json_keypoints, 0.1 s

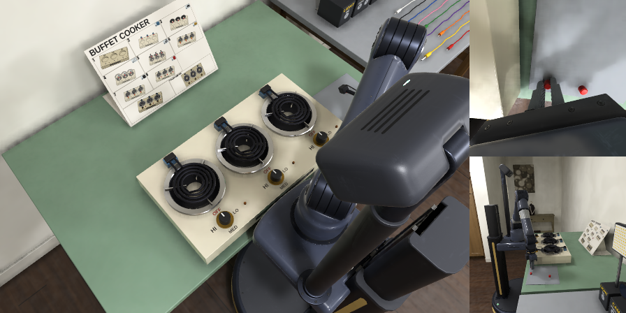R 220 -391 20, -1 1 -100, 41 -91 -1, 14. Base. Camera -62 429 1118, 37 -33 -87, -66 -75 0
{"arm": {"points": [220.9, -391.8, 139.7, 213.1, -375.3, 19.9, 227.1, -406.4, 19.5]}, "base": [0.0, 0.0, 0.000]}

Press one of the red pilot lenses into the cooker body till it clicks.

{"arm": {"points": [221.3, -389.8, 164.8, 214.8, -376.2, 45.0, 226.3, -401.6, 44.7]}, "base": [0.1, 0.1, 0.000]}
